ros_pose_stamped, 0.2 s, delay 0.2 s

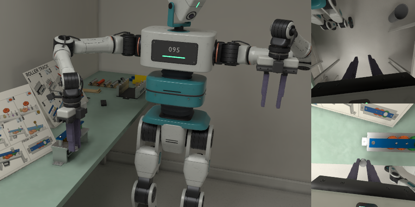R 526 -289 92, 2 4 -100, -99 12 -1, 27. L 405 405 318, -1 0 -100, -4 100 0, 40. Base. Camera 1656 297 719, -92 -22 -33, -25 97 4
right_pose: {position: {x: 0.5263, y: -0.2894, z: 0.0919}, orientation: {x: -0.663, y: 0.748, z: 0.008, w: 0.020}}
right_gripper: {position: 0.0266}
left_pose: {position: {x: 0.4049, y: 0.4055, z: 0.3176}, orientation: {x: 0.022, y: -1.000, z: -0.001, w: 0.004}}
left_gripper: {position: 0.0396}
base: {forward: 0.0000, left: 0.0000, turn_left: 0.000}

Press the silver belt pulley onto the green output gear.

right_pose: {position: {x: 0.4527, y: -0.2877, z: 0.1514}, orientation: {x: -0.662, y: 0.748, z: 0.035, w: 0.040}}
right_gripper: {position: 0.0000}
left_pose: {position: {x: 0.4046, y: 0.4057, z: 0.3177}, orientation: {x: 0.022, y: -1.000, z: -0.001, w: 0.004}}
base: {forward: -0.0002, left: 0.0000, turn_left: 0.000}
